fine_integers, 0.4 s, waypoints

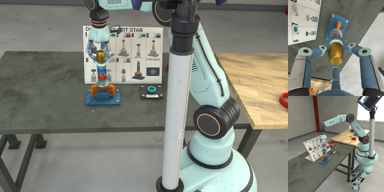R 516 194 246, 0 0 -100, -81 58 0, 34, tips 0 -25 146, 21 13 145, -22 12 146. Base. Camera -403 528 849, 65 -40 -65, -49 -87 6
51585,19394,24591,-14372,27911,-9,3385,0,-2461,14550,2147,1306,14533,-2172,1245,14551,0,0,0

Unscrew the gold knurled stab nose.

51583,19415,24619,-23455,20882,0,1926,0,64,13244,-1009,-623,12322,1105,-548,12337,-20,8,0
